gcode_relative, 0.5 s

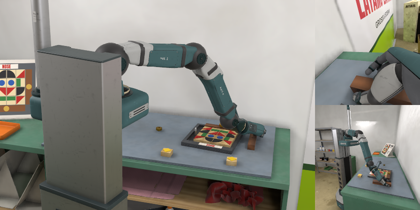R 759 -271 38, 75 28 -60, 31 -95 -5, 30, tips 15 16 124, 15 77 125, 6 44 74. Base. Camera -1081 -833 821, 82 47 -33, 51 -86 2

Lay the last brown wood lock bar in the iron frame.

G91 G1 X10.8 Y-23.4 Z0.3 A0.0 B0.1 C-1.6 S29.3
